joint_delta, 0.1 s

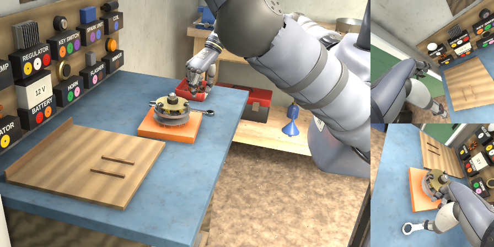R joints 94 79 -89 122 100 -57 -13, 443 -256 93, 0 0 -100, 59 80 0, 31, tips 14 15 125, 15 78 125, 6 44 74, -10 40 66, -22 39 59. L joints 125 20 -75 65 -100 104 -132, 579 119 443, 0 0 -100, -100 -9 0, 96, tips 15 12 123, 21 -106 124, 4 -106 125, -13 -107 122, -28 -104 102. Torso joints 602. Base. Camera 331 877 570, 12 -88 -46, -98 -17 6

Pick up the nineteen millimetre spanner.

R461516499457619470236499t500500500i500500500m500500499r500499499l500500500 L498502500505500499503500 T502 B500500500
